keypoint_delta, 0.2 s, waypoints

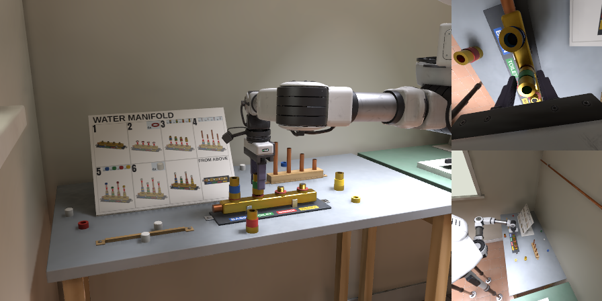R 83 385 1167, 0 100 0, -28 0 96, 40. Base. Camera 1292, 0 24 97, 100 2 0

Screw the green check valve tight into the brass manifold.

R499500499528500516477500486 B500500500
